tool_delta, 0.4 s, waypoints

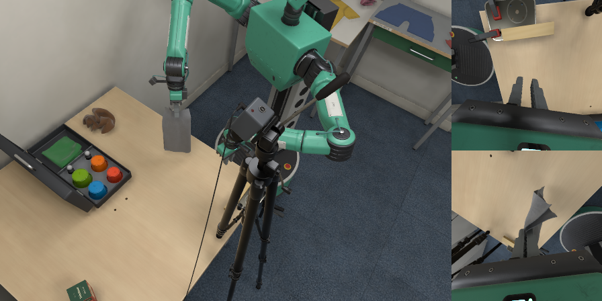R -89 1110 965, 4 95 -31, -8 31 95, 3. L 137 1197 807, -1 100 1, -77 0 -64, 16. Base. Camera 1418, 9 81 58, 99 -11 0

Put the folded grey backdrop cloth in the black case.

R507503498494505509499 L500500500 B500500500
